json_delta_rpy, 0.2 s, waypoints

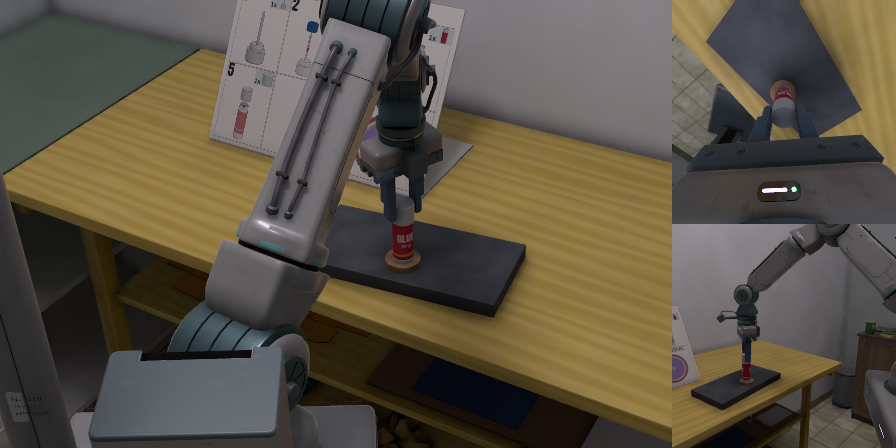R 577 -176 126, 1 -1 -100, 50 -86 1, 33. Base. Camera -708 -140 993, 82 4 -57, 1 -100 -5

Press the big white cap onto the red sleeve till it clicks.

{"arm": {"position": {"x": -0.9, "y": 0.0, "z": -17.7}, "rotation": {"roll": -0.1, "pitch": 0.6, "yaw": 0.0}, "grip": 0.21}}
